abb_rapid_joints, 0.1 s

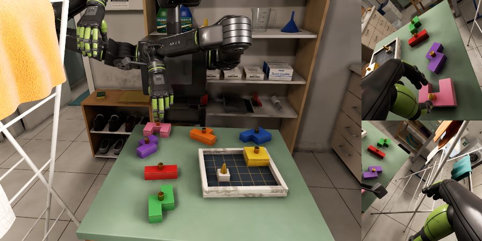R joints 140 63 -72 129 -66 108 -109, 268 -227 281, 0 0 -100, 100 1 0, 96, tips 15 -12 123, 21 106 124, 4 106 125, -13 107 122, -28 104 102. L joints 115 4 -94 122 84 -101 136, 329 -28 73, -1 -2 -100, -94 -34 1, 30, tips 15 -24 125, 24 -69 126, 6 -69 126, -10 -40 66, -21 -39 59. Torso joints 299. Base. Camera 1072 142 446, -88 -10 -47, -11 99 -2
T_ROB_R: MoveAbsJ [139.8,63.5,-71.9,129.4,-65.8,108.1,-109.5], vmax, fine, tool0;
T_ROB_R: g_MoveTo 96.0;
T_ROB_R: Set_thumb [14.9,-12.0,123.1];
T_ROB_R: Set_index [21.1,105.7,124.2];
T_ROB_R: Set_middle [3.9,106.3,125.3];
T_ROB_R: Set_ring [-12.5,106.7,121.6];
T_ROB_R: Set_little [-28.2,104.4,102.2];
T_ROB_L: MoveAbsJ [114.8,4.1,-94.4,122.5,84.3,-100.7,136.0], vmax, fine, tool0;
T_ROB_L: g_MoveTo 29.8;
T_ROB_L: Set_thumb [15.0,-24.4,124.7];
T_ROB_L: Set_index [24.0,-69.0,125.9];
T_ROB_L: Set_middle [6.5,-69.4,125.7];
T_ROB_L: Set_ring [-9.9,-40.1,66.2];
T_ROB_L: Set_little [-21.3,-39.3,59.2];
Set_torso [299.3];
Set_base [0.0,0.0,0.0];

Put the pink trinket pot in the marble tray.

T_ROB_R: MoveAbsJ [139.8,63.4,-71.9,129.4,-65.8,108.0,-109.4], vmax, fine, tool0;
T_ROB_L: MoveAbsJ [113.8,3.0,-95.2,122.2,83.6,-100.4,137.3], vmax, fine, tool0;
T_ROB_L: g_MoveTo 29.9;
T_ROB_L: Set_thumb [15.1,-24.3,124.7];
T_ROB_L: Set_index [23.9,-69.0,125.8];
T_ROB_L: Set_middle [6.5,-69.5,125.6];
T_ROB_L: Set_ring [-10.0,-40.1,66.2];
T_ROB_L: Set_little [-21.1,-39.2,59.2];
Set_base [0.0,-0.1,0.0];
